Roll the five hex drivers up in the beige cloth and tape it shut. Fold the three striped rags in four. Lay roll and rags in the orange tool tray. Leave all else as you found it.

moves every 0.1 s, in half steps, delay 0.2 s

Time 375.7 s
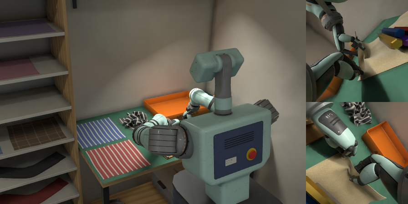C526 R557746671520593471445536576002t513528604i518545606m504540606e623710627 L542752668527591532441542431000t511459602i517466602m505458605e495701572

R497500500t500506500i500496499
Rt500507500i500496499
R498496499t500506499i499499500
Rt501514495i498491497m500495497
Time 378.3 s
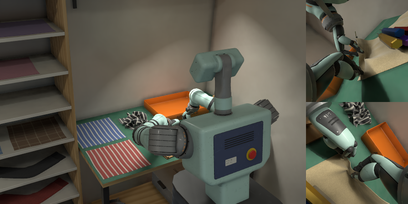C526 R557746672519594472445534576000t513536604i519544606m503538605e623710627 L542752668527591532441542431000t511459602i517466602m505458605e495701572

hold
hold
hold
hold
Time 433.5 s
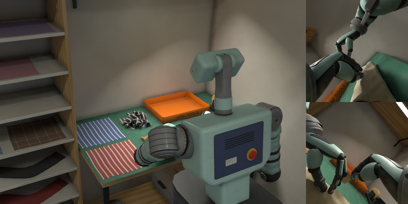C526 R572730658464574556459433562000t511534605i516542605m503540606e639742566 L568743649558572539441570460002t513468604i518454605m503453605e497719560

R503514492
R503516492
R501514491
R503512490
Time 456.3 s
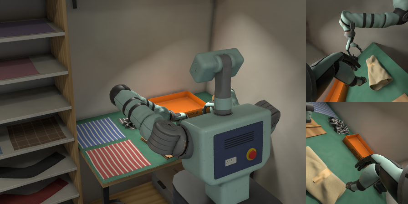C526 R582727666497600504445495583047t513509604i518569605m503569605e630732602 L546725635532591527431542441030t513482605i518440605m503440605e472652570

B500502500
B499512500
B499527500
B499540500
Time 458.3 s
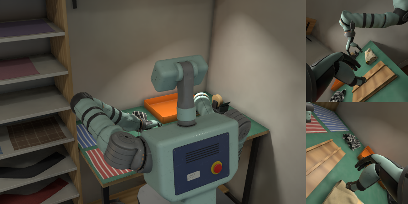C526 R547727644497600504445495583047t513509604i518569605m503569605e596732581 L512725614533591527431542441030t513482605i518440605m503440605e437653549

L543520425469514492500
L544518411463516493500e474574484
L538514405463514496500e470592474
L527510406464510502500e469604464
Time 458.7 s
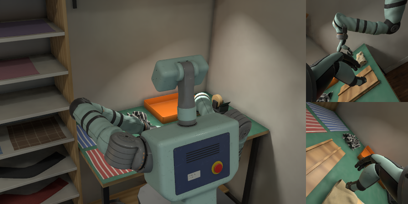C526 R547727645497600504445495583047t513509604i518569605m503569605e596733581 L520729600538592505427533440030t513482605i518440605m503440605e433663548

L508506415465502507500e472608456
L486504434472492512500e475608448
L462502456480478518500e481604437
L436504479485464524500e486598429
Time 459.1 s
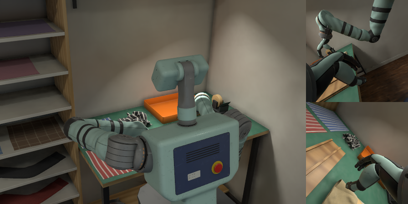C526 R547727644497600504445495583047t513509604i518569605m503569605e596733581 L523732581535591479424515436030t513482605i518440605m503440605e427685538

L410504495490448527500e491592423
L386506505496434529500e493584417
L367504508500424532500e498574416
L354500502502418531500e503562416
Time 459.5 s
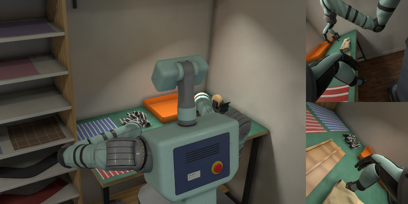C526 R547727644497600504445495583047t513509604i518569605m503569605e596733581 L507733577525595480448496415030t513482605i518440605m503440605e424705521

L351496492506418529500e506552419
L356492482508422527500e508542427
L372490473507430525500e508530440
L396490470507442522500e509522453
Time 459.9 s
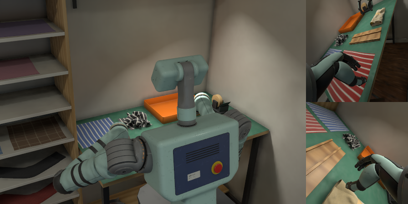C526 R547727644497600504445495583047t513509604i518569605m503569605e596732581 L474734578513599494508493401030t513482605i518440605m503440605e425717502

L424490473504458518500e507516466
L455490480504474512500e506510482
L483494490
hold
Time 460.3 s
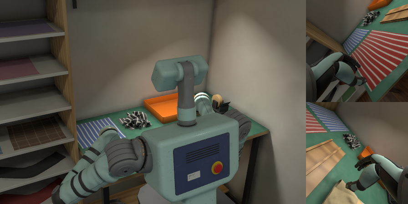C526 R547727644497600504445495583047t513509604i518569605m503569605e595732581 L452732572501600502546501411030t513482605i518440605m503440605e426721494

hold
hold
hold
hold
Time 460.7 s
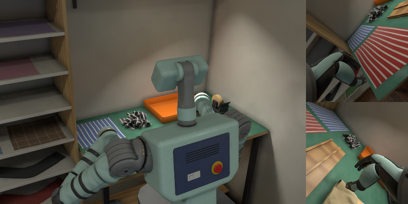C526 R547727644497600504445495583047t513509604i518569605m503569605e595732581 L451732572499600502548502412030t513482605i518440605m503440605e426721493

hold
L503498500
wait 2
R491498489t500501500i500499500
R479500475
R460500459500502500500
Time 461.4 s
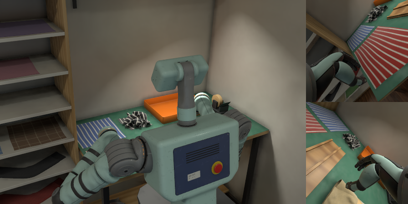C526 R547727644497600504445495583047t513509604i518569605m503569605e595732581 L452732572499600502548502412030t513482605i518440605m503440605e426721494

R445502446500504500500
R438504439498504499500
R436504435
R434504434498502499500
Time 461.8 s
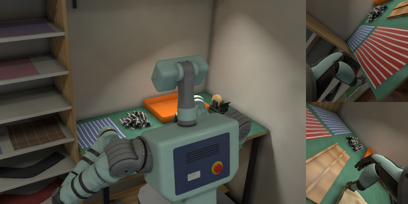C526 R538727636497600505446495584046t513510604i517568605m503569605e591735578 L452732572499600502548502412030t513482605i518440605m503440605e426721494

R434504434e465506487
R434504434497502500500e479498502
R436504435497504500500e477496505
R434504434e475492511
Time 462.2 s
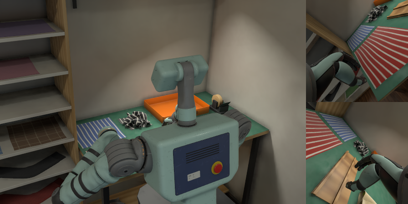C526 R524729622499600504448496585046t513510604i517568605m503569605e582737573 L451732572499600502548502412030t513482605i518440605m503440605e426721494

R434504434499502502500e475488519
R438504439497502500500e469486520
R444504443497502500500e464488516
R458502456e472490512
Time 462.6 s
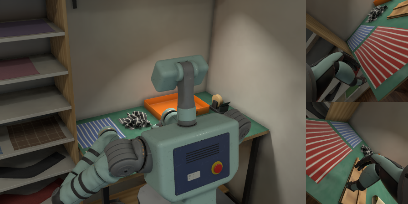C526 R507731606499600503451497587046t513510604i517568605m503569605e574735576 L451732572499600502548502412030t513482605i518440605m503440605e426721494

R474500472e478494504
R488498486e487496501
R499498494500500500500e496498502 L503496500
Re500496503
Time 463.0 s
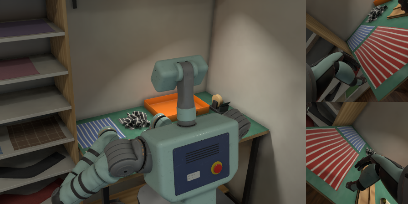C526 R498732598499600502451497587046t513510604i517568605m503569605e569734577 L451732572499600502548502412030t513482605i518440605m503440605e426721494

hold
R502500501 L501498498t500502500i500497500m500497500
R500508503 L500508500t500508500i500492500m500492500
R498518503 L499520504
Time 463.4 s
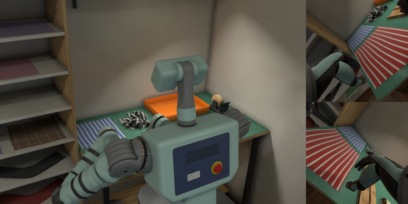C526 R498732597499600502452497587046t513510604i517568605m503569605e569734577 L451732572499600502548502412030t513482605i518440605m503439605e426721494

R495536507 L499534509
R495550511497500500500 L496548512500498500500
R494550513e526488528 L497552510
R495546511e521488525 L499546509500500500500
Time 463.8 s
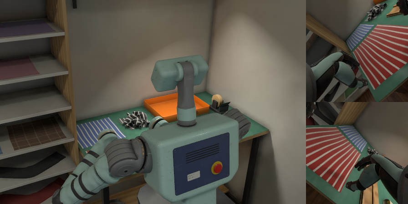C526 R497739599499600502452498587046t513510604i517568605m503569605e574732581 L451738573499600502548502412045t512490605i518432605m503432605e428722491

R498536506e517492514 L498536506
R500526500e513496506 L500526503
R501516498 L503516500
R501508498 L501506498
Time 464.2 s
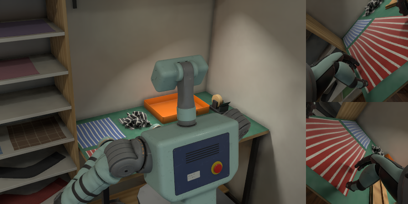C526 R496749601499600501452498588046t513510604i517568605m503569605e578731584 L450749575499600501549501413045t512490605i518432605m503432605e429724489

hold
L501498498
hold
hold
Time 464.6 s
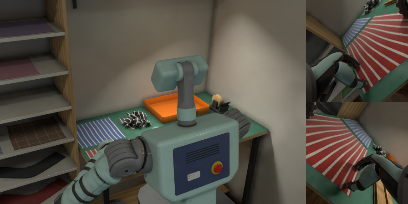C526 R496751601499600501452498587046t513510604i517568605m503569605e578731585 L450751575499600501549502413045t512490605i518432605m503432605e429724489

hold
hold
R503498500
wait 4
R503500500 L503500500
R503502500
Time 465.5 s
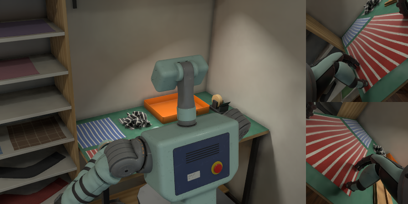C526 R496751601499600501452498587046t513510604i517568605m503569605e579731585 L450751575499600501549502413045t512490605i518432605m503432605e429724489

R501502498 L501500498
R501502498
R501502498 L501500498
R503504500
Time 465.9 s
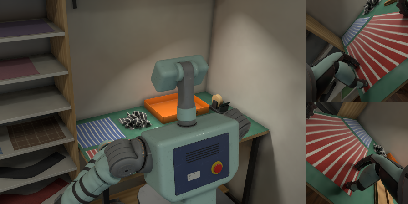C526 R496752601499600501451498587046t512510604i517568605m503569605e579731585 L450751575499600501549502413045t512490605i518432605m503432605e429724489

L503500500
Rm500499500 L502500501
hold
L501502498
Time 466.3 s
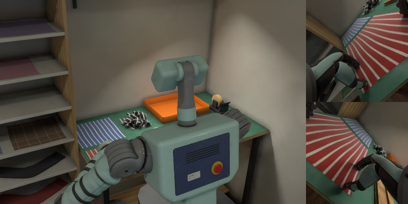C526 R496752601499600501451499587046t512510604i517568605m503569605e579731585 L450752575499600501549502413045t512490605i518432605m503432605e429724489

Lt501500499
hold
Rt501500501
hold
Rt500506500i500494500m500494500 Lt500493501i500506500m500505500
Rt500511500i500489500m500489500 Lt500488501i500511500m500511500
Rt500511500i500488500m500488500 L502502501t500487500i500511500m500512500
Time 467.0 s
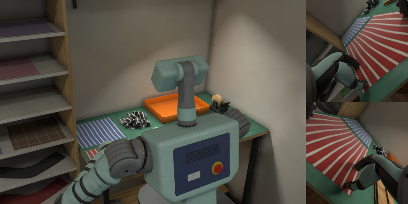C526 R496752601499600501451499587044t513510605i517567605m503567605e579731585 L450752575499600501549502413045t512490604i518433605m504432605e429724488

Rt500499500i500495500m500495500 Lt501500500i500505500m500505500
Rt500502500i500498500 Lt501499499
R499504504t501513498i500493498m500497499 L499502502t502487498i499507498m500502499
Rt502524495i500486496m500493498 L500502500t502476495i499513496m500506498
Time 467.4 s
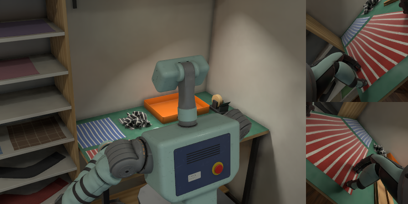C526 R496752601499600501451499587033t512512605i517557605m503558605e579731585 L450752575499600501549501413034t512489605i518443605m504442605e429724489

Rt503532491i500484494m500491497 Lt503469492i499516494m500508497
Rt503528491i499487495m500491497 Lt503473492i500512496m500508498
Rt501512496i499494499m500494499 Li500508498m500507499
R502498497t499487505i500512504m500507503 L502498497t501493498i500506499m500504500
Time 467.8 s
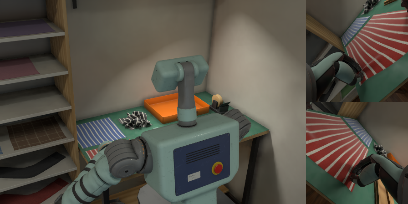C526 R496753601499600501452499587000t514536600i517543601m503550603e579731585 L450752576499600501549501413002t514467600i517455601m504449602e430724489

R502496497m500511504 L502496497t500497500i499505500m500502501
Ri501513503m501512504 Lt500495499i499506499m500502501
Rt499491502i501509502m501509503 Lt501494498i499507498m500503500
Rt499492501i501506501 Lt501492498i500508498m500504500
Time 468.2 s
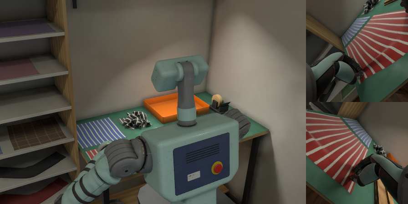C526 R496752601499600501452498587013t513528604i517554605m503554605e579731585 L450752575499600502549502413001t513468602i517456604m504453603e430724488

Rt499492501 Li500508497
hold
R500496500t499494501m499506501 L503498500t502483493i498513494m500505498
R497488500i500501500 L503496500t502480491i498515493m500506497
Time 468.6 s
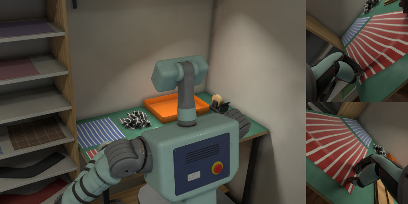C526 R496752601499600501452498587020t513524604i518558606m504556605e579731585 L450752575499600502549502413000t513468603i518456604m503456604e429724488

R497486500t500497501i500498500m499504501
Rt500502500i500497500m500497500 Lt503482492m501506498
Rt501504500i499497500m500495499 Li497514494
L500496497t504482492i497515493m501507497
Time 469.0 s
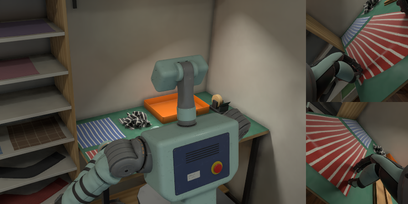C526 R495750601499600501452498587027t512519605i518558606m503561607e578731584 L450752576499600501549502413000t511464602i519458604m503457604e430724489

Rm500497499 Lt504482491i498517492
R501498498501500498500t500496500i500505500m500504500 Lt505481491m500508496
R502496497t500490500i500510500m500510500 Li498518492m501509496
Rt500485500i500515500m500514500 L501498498t505481491
